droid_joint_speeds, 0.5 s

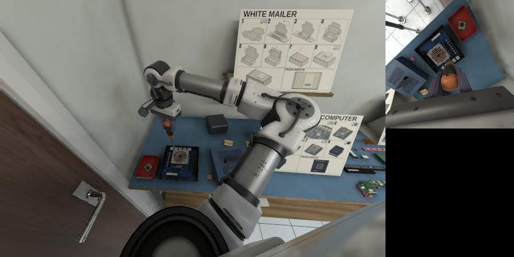R joints 67 108 -76 116 -69 94 -84, 651 -36 238, 1 -1 -100, 69 72 0, 31. Torso joints 675. Base. Head -16 45. Camera 247 -23 620, 68 -20 -71, -28 -96 0

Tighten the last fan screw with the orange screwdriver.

[0.01, 0.06, -0.04, -0.02, 0.03, -0.06, 2.13, 0.80, 0.002, 0.000, 0.000, 0.000, 0.00, 0.00]
